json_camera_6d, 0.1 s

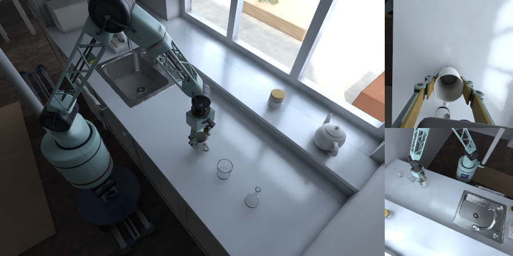R 40 70 1284, 0 62 79, 77 -50 39, 75. Base. Camera 2045, 0 -61 -79
{"arm": {"position": [0.040, 0.070, 1.284], "rotation": [-0.635, -0.607, 0.478, 0.772, -0.503, 0.388], "gripper": 0.075}, "base": [0.000, 0.000, 0.000]}

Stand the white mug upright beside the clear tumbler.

{"arm": {"position": [0.041, 0.079, 1.297], "rotation": [-0.635, -0.607, 0.477, 0.772, -0.503, 0.388], "gripper": 0.061}, "base": [0.000, 0.000, 0.000]}
